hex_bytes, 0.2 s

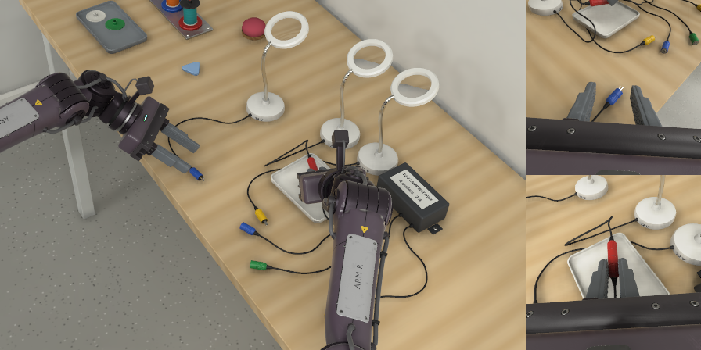R 143 1057 979, -17 59 79, 98 0 21, 13. L -98 1059 1018, 82 54 -20, -23 0 -97, 45. Camera 1106, 3 74 68, 100 -4 0

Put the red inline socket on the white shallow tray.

7C0800824800800800FFF7D28038478027F280497C
